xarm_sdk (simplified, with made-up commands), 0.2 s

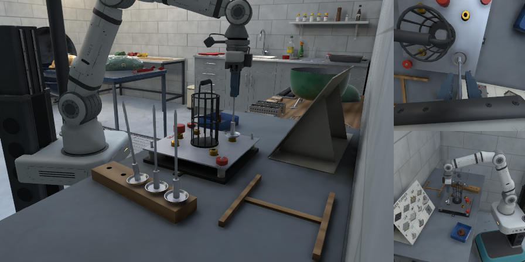R 591 -67 192, 0 0 -100, 19 98 0, 22. Base. Camera 565 -950 356, -9 94 -31, 99 10 1
arm.set_servo_cartesian([591.2, -66.6, 191.7, 180.0, 0.0, 169.2])
arm.set_gripper_position(174)
base.move(0.0, 0.0, 0.0)

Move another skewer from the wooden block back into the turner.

arm.set_servo_cartesian([591.0, -66.6, 191.8, 179.9, 0.0, 169.2])
